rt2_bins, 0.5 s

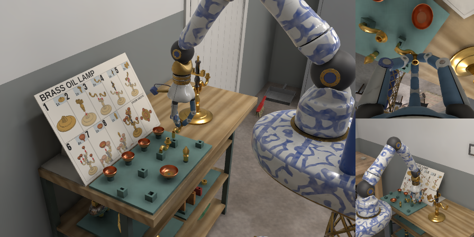R 495 70 86, 0 3 -100, 11 -99 -3, 11, tips 0 -13 146, 12 7 146, -11 7 147. Base. Camera -131 945 712, 51 -70 -49, -80 -59 1

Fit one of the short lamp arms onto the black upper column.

0 128 128 131 128 128 128 255 128 131 126 123 125 124 132 125 125 128 128 128
